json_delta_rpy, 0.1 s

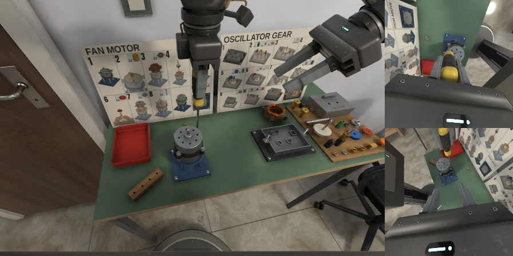R 424 -196 317, 0 71 -71, 100 -1 0, 46. L 438 -16 282, 0 1 -100, -99 -16 0, 29. Base. Head 0 50. Camera 126 0 508, 64 0 -77, 0 -100 0

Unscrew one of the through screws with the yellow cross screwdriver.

{"left": {"rotation": {"roll": 0.1, "pitch": 0.0, "yaw": 12.6}, "grip": 0.00}}
